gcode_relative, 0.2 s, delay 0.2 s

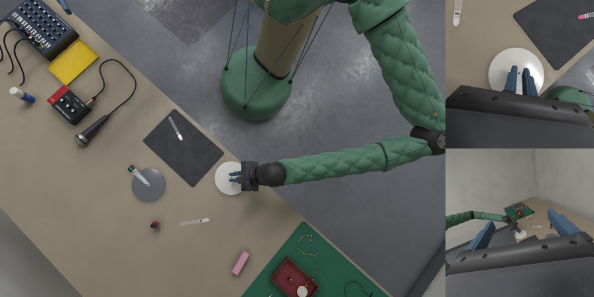R 675 -128 538, 23 97 -7, 97 -23 -3, 110. L 680 407 48, 44 -44 -78, -70 -71 0, 12. Camera 773 435 1071, -14 -13 -98, -72 69 1

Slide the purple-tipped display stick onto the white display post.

T2 G91 G1 X0.5 Y0.0 Z-4.1 A0.0 B0.0 C0.0 S0.0
